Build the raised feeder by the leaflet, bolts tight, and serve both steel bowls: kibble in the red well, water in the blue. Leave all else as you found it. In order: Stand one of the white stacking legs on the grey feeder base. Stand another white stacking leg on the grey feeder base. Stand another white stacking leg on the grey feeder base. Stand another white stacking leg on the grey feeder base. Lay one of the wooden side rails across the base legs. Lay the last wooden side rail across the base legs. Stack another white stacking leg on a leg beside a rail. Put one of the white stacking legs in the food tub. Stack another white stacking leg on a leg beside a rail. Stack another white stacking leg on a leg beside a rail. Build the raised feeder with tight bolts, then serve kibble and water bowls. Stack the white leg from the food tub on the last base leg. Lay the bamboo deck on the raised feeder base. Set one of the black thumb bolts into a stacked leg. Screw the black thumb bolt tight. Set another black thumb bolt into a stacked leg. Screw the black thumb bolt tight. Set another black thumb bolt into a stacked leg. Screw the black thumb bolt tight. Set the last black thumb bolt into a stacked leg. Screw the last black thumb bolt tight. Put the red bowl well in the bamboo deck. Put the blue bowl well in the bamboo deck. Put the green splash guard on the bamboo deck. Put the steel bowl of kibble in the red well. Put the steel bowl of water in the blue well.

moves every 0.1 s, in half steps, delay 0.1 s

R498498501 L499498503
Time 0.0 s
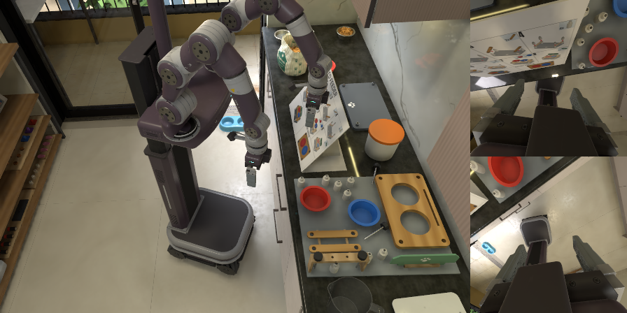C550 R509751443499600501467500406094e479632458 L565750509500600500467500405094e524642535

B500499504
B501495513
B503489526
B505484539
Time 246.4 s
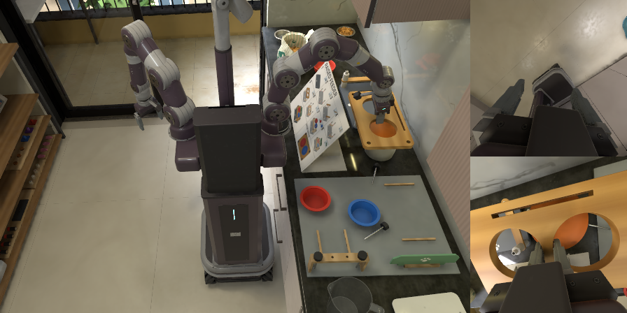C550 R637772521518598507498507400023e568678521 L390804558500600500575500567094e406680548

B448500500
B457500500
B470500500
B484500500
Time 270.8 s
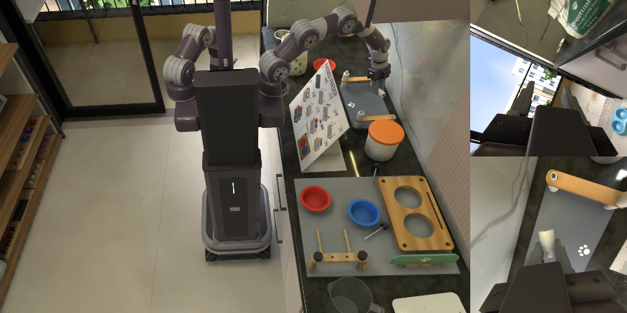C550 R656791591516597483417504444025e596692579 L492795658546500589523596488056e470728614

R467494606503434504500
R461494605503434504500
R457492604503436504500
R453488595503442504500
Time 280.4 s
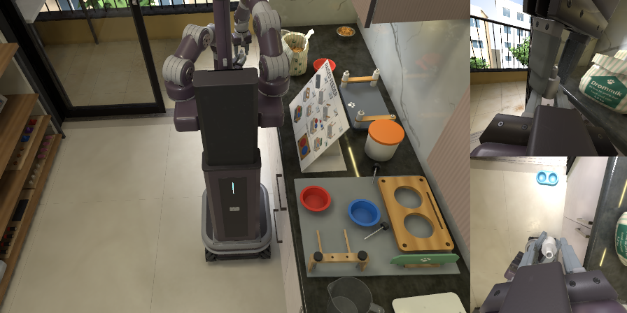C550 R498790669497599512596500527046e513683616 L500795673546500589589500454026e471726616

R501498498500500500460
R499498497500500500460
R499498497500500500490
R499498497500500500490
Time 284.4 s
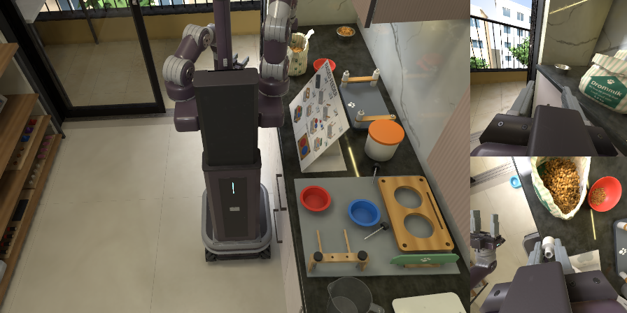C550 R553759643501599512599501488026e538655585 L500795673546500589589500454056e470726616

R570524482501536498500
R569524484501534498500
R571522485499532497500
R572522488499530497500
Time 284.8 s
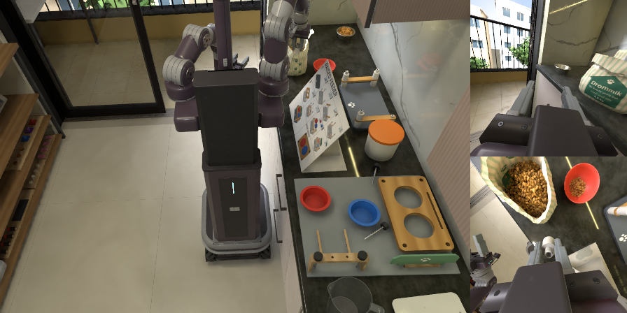C550 R568764640503599511593501464026e545657587 L500795673546500589589500454056e470726616

R572522492501526498500
R571522494501524498500
R571522496500522500500
R572522497501522498500
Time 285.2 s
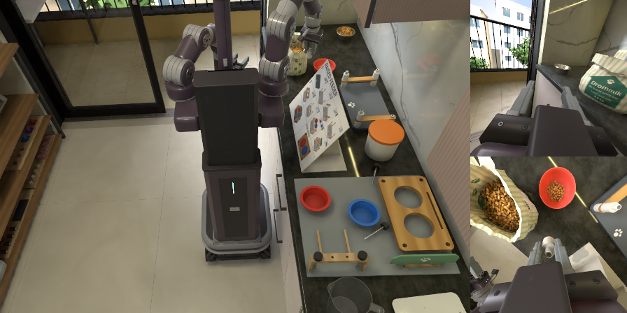C550 R583769639505599510585501447026e553662591 L500795673546500589589500454056e470726616

R572522497499522497500
R571522496499520497500
R571522496501518498500
R572522497501518498500
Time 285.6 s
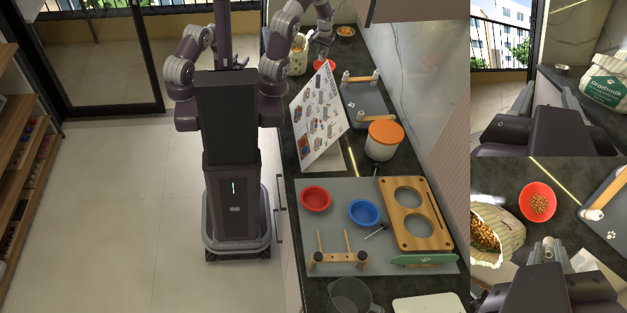C550 R598774639507599508576500436026e562667594 L500795673546500589589500454056e470726616

R572522497501518498500
R571524496501518498500
R572522497501516498500
R572522497501516498500
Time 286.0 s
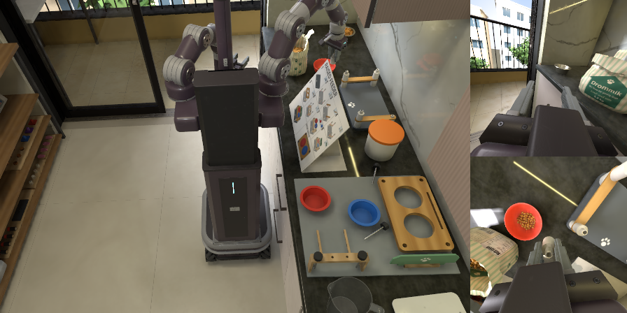C550 R613779639508599508568500426026e571675596 L500795673546500589589500454056e470726616

R571522496501516498500
R571522496501516498500
R572522497499514497500
R571524496499514497500
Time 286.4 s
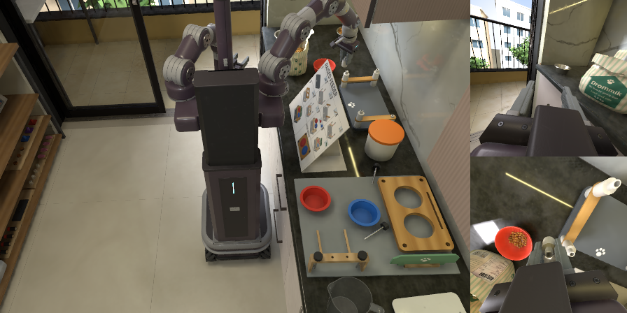C550 R629784639508599506559500419026e580684598 L500795673546500589589500454056e470726616

R571522496501514498500
R571520491501514498500
R570520482501514498500
R553514481501512498500
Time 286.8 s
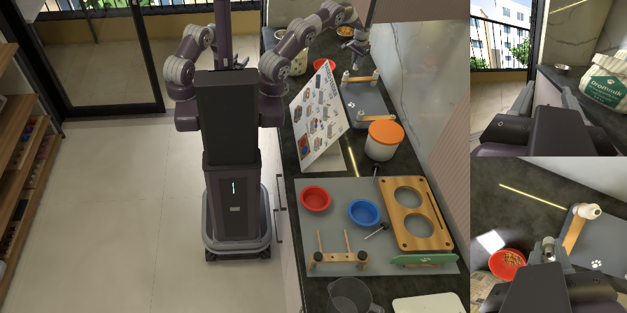C550 R644789638509599505551500414026e589696598 L500795673546500589589500454056e470726616

R526506488
hold
hold
hold
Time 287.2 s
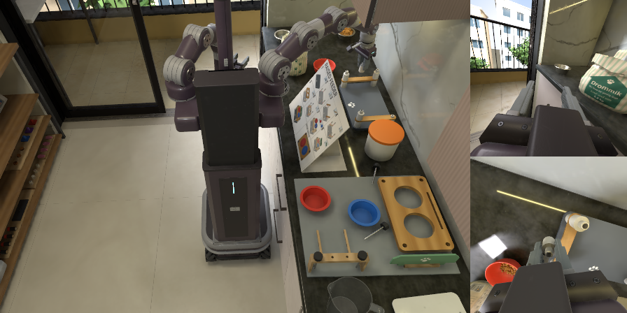C550 R649791636510599505548500412026e593701597 L500795673546500589589500454056e470726616

hold
R517500473500502500500
R532500447500504500500
R528496431500506500500
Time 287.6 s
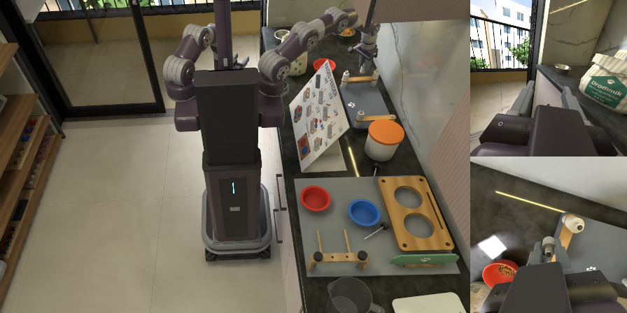C550 R652791633509599505547500412026e593702596 L500795674546500589589500454056e470726616

R517490426
R512486424500504500500
R510488423500506500500
R510488423498506499500
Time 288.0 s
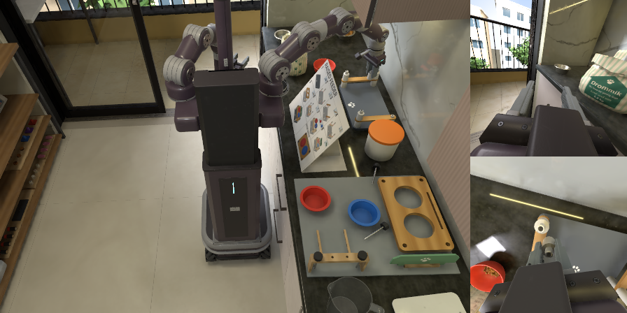C550 R656790618510599505544500410026e596698588 L500795673546500589589500454056e470726616

R509488425498506499500
R509488425500506500500
R509488425499506502500
R511488426499506502500
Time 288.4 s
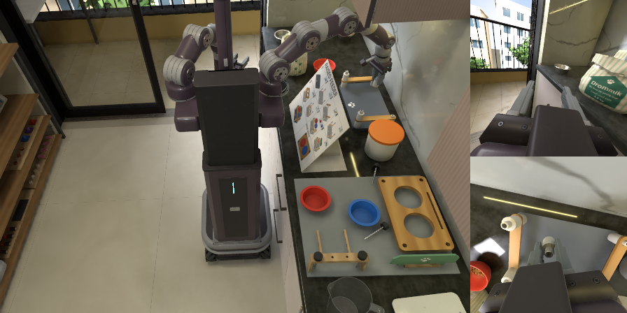C550 R659788602510599505540500408026e598693580 L500795673546500589589500454056e470726616

R511490426498506499500
R510488423498506499500
R510486423500506500500
R509488425500506500500
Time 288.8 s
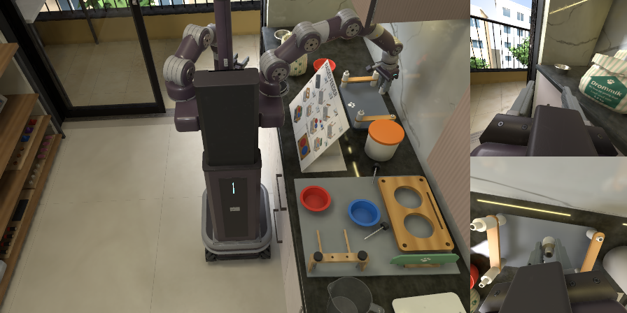C550 R662786587510599504536500407025e599691571 L500795673546500589589500454056e470726616

R509490425500506500500
R509488425498506499500
R511488426498506499500
R511488426500506500500
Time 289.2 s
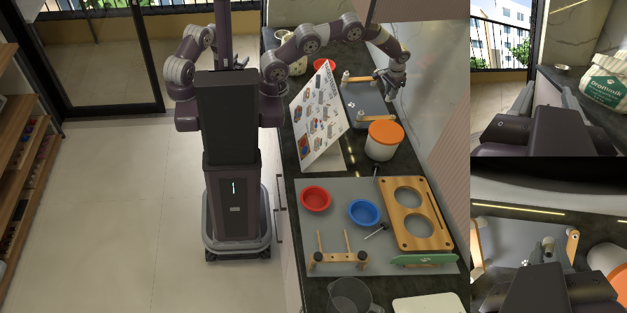C550 R665784571510599503532500405025e600689563 L500795673546500589589500454056e470726616

R510488427500506500500
R508490437498506499500
R505492452
R502494472
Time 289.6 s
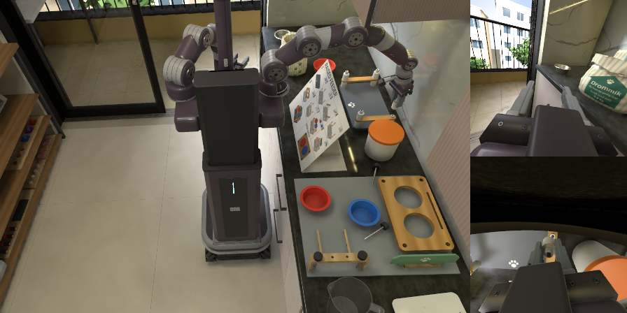C550 R667782557510599503528500404025e601689555 L500794673546500589589500454056e470726616

hold
hold
hold
hold
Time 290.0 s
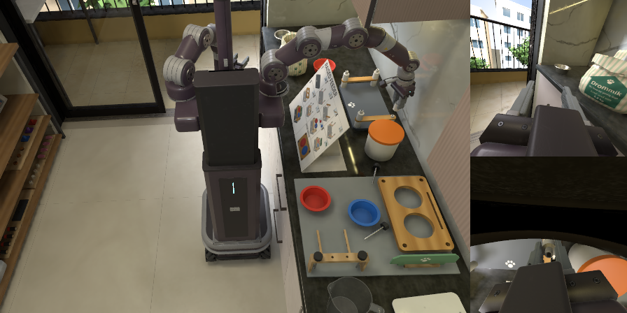C550 R668782555511599502528499404025e601690554 L500795673546500589589500454056e470726616

hold
R496498500
hold
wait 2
R497512501
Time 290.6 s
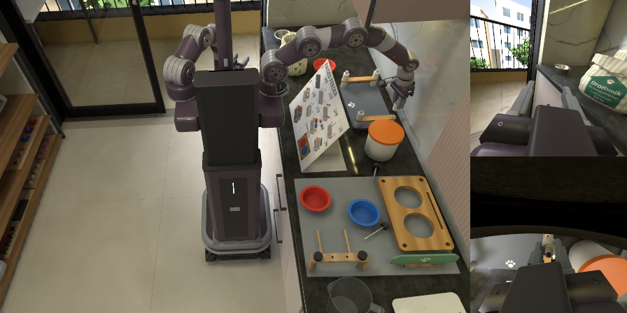C550 R667782555511599502528499404025e601689554 L500795673546500589589500454056e470726616

R496526503502500501500
R496534503
R497534501
R497530501
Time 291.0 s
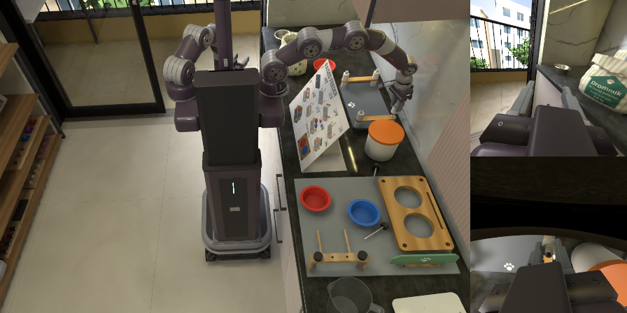C550 R667788556510599503528500404025e602692554 L500795673546500589589500454056e470726616

R498520499
R496518498
R496516498
R498510499
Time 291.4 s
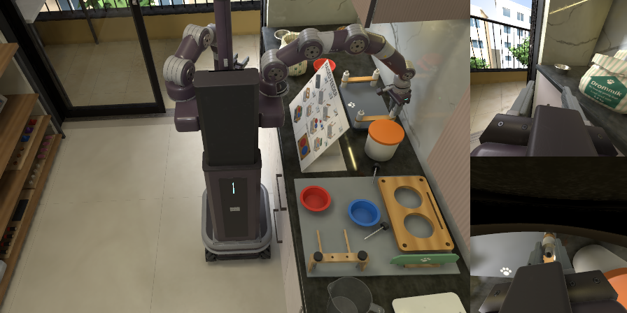C550 R667793556510599503528500404025e603696554 L500794673546500589589500454056e470726616

hold
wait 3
R498500499
R498502499
R498504499
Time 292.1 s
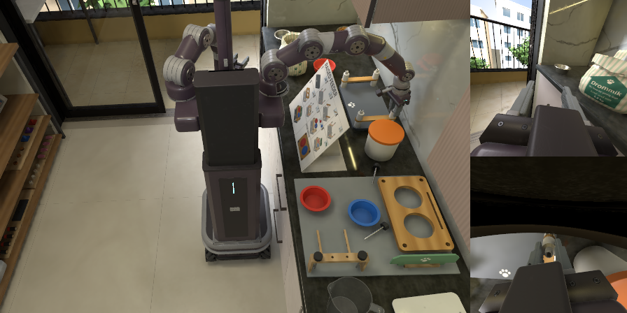C550 R667794556510599503528500404025e603697554 L500794673546500589589500454056e470726616

R498498499
hold
hold
hold
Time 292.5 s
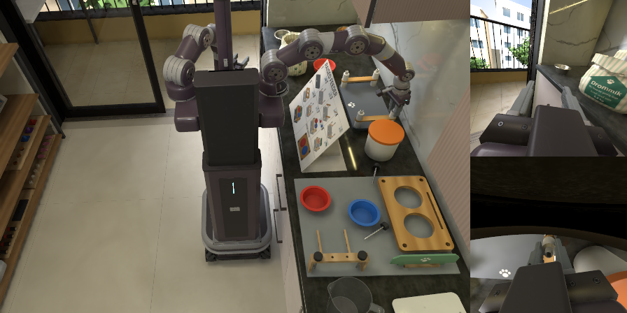C550 R667794556510599503528500404025e604697554 L500795673546500589589500454056e470726616

hold
hold
R498498499500500500523
hold
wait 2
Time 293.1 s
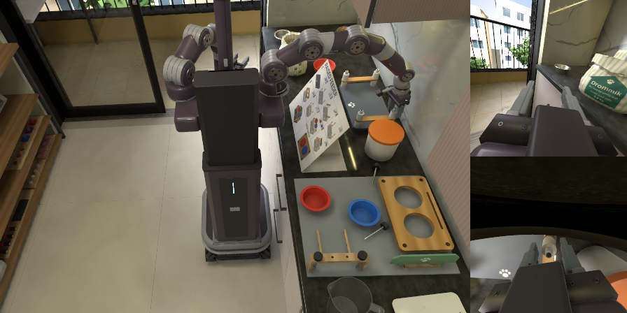C550 R667794556510599503528500404048e604697554 L500795673546500589589500454056e470726616

hold
R496492498
R496486498
R495476497
R495466497
